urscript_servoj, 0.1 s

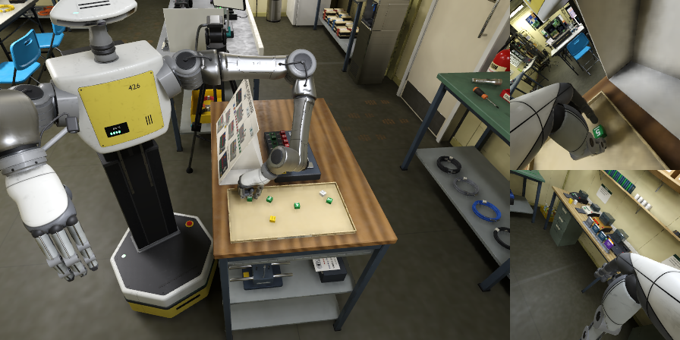R joints 79 66 -37 102 -107 98 -133, 606 -222 423, 0 0 -100, 100 0 0, 104, tips 9 -10 133, 25 112 135, 7 113 135, -11 113 131. L joints 63 79 -101 106 -52 54 68, 395 295 27, -1 0 -100, 57 82 0, 16, tips 15 -29 134, 16 -75 136, 7 -47 80, -11 -44 71. Torso joints 788. Base. Camera 1033 -152 899, -59 43 -69, 57 82 3
servoj([1.3815, 1.1480, -0.6435, 1.7756, -1.8647, 1.7160, -2.3162]) # right
rq_move(0) # right
set_thumb([0.009, -0.010, 0.133]) # right
set_index([0.025, 0.112, 0.135]) # right
set_middle([0.007, 0.113, 0.135]) # right
set_ring([-0.011, 0.113, 0.131]) # right
servoj([1.1049, 1.3750, -1.7579, 1.8435, -0.9095, 0.9383, 1.1812]) # left
rq_move(217) # left
set_thumb([0.015, -0.029, 0.134]) # left
set_index([0.016, -0.075, 0.136]) # left
set_middle([0.007, -0.047, 0.080]) # left
set_ring([-0.011, -0.044, 0.071]) # left
set_torso([0.788])
set_base([0.000, 0.000, 0.0000])

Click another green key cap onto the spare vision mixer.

servoj([1.0970, 1.3688, -1.7587, 1.8365, -0.9118, 0.9319, 1.1768]) # left
rq_move(232) # left
set_thumb([0.016, -0.033, 0.134]) # left
set_index([0.016, -0.069, 0.136]) # left
set_middle([0.006, -0.047, 0.080]) # left
set_base([0.000, 0.000, -0.0003])
